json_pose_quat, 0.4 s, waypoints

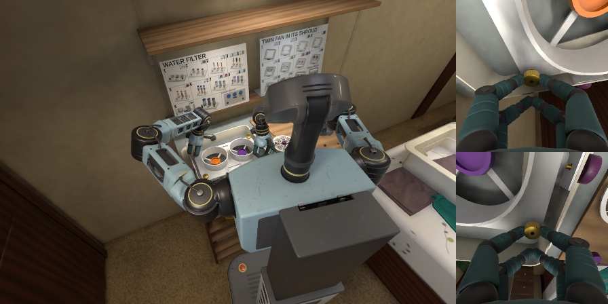R 409 -65 71, -22 -8 -97, 34 -94 0, 16, tips 19 -15 130, 19 17 131, -19 5 127, -19 -4 127. L 533 271 72, 4 34 -94, -99 13 0, 16, tips 20 16 130, 19 -17 131, -19 -5 127, -19 5 126. Base. Camera -240 205 828, 69 -10 -72, -20 -98 -6
{"right": {"position": [0.409, -0.065, 0.071], "rotation": [0.020, 0.978, 0.169, -0.118], "gripper": 0.016, "thumb": [0.019, -0.015, 0.130], "index": [0.019, 0.017, 0.131], "middle": [-0.019, 0.005, 0.127], "ring": [-0.019, -0.004, 0.127]}, "left": {"position": [0.533, 0.271, 0.072], "rotation": [0.132, -0.648, 0.741, 0.116], "gripper": 0.016, "thumb": [0.020, 0.016, 0.130], "index": [0.019, -0.017, 0.131], "middle": [-0.019, -0.005, 0.127], "ring": [-0.019, 0.005, 0.126]}, "base": [0.000, 0.000, 0.000]}

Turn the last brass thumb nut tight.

{"right": {"position": [0.409, -0.066, 0.072], "rotation": [0.019, 0.979, 0.165, -0.117], "gripper": 0.001, "thumb": [0.020, 0.015, 0.111], "index": [0.010, -0.024, 0.104], "middle": [-0.019, -0.024, 0.104], "ring": [-0.019, 0.026, 0.103]}, "left": {"position": [0.536, 0.270, 0.073], "rotation": [0.142, -0.573, 0.801, 0.103], "gripper": 0.001, "thumb": [0.019, -0.013, 0.114], "index": [0.019, 0.026, 0.101], "middle": [-0.019, 0.024, 0.105], "ring": [-0.019, -0.023, 0.105]}}
